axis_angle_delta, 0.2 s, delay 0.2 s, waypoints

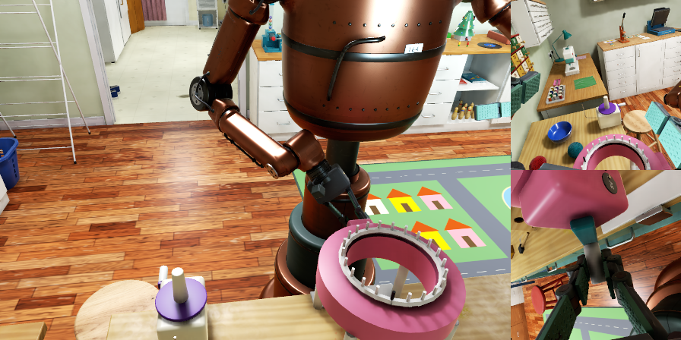R 294 -17 889, 44 56 -70, 4 -79 -61, 19. L 516 50 1320, -8 -99 -14, -90 14 -41, 138. Camera 1007 -358 1557, -83 7 -55, 8 100 1

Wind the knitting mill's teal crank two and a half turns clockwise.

right position: 0.1 1.9 3.2; rotation: -0.04 -0.90 -0.44 0.6; gripper: 0.0
left position: 0.0 0.0 0.0
